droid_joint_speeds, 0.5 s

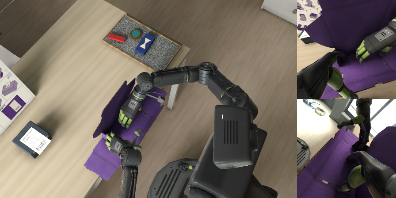R joints 44 38 -51 98 80 -69 -42, 448 -106 797, 2 1 -100, 12 99 2, 87, tips 15 -4 124, 21 98 125, 4 99 126, -12 99 122, -27 97 106. L joints 38 32 -55 122 32 -80 77, 416 21 836, -11 -44 -89, -99 -1 12, 96, tips 15 24 116, 22 -117 117, 11 -119 116, -17 -121 114, -28 -113 96. Torso joints 373. Base. Camera 159 422 2306, 16 -39 -91, -89 -46 4

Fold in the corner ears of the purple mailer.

[0.00, 0.00, 0.00, 0.00, 0.00, 0.00, 0.00, 0.10, 0.000, 0.000, 0.000, 0.000, 0.000, 0.000, 0.000, 0.000, 0.000, 0.000, 0.000, 0.000, 0.000, 0.000, 0.000, 0.38, -0.25, -0.17, -0.41, 0.40, -0.47, -0.25, 0.00, 0.001, -0.020, 0.008, 0.000, 0.013, 0.007, 0.001, 0.011, 0.005, 0.001, 0.008, 0.005, -0.001, 0.007, 0.005, 0.001, 0.000, 0.000, 0.000]
